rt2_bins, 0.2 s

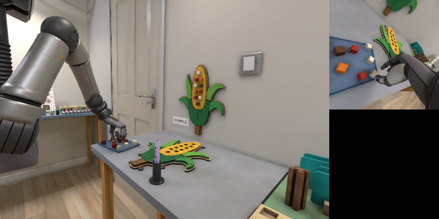R 411 -6 49, 0 0 -100, 76 -65 0, 11, tips 13 22 104, 13 56 105, 5 37 63, -8 34 56. Base. Camera 99 -676 286, 65 75 -13, 76 -65 2

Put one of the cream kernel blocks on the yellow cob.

0 128 128 119 128 128 130 218 128 128 128 128 128 128 128 128 128 128 128 128 128 128 128
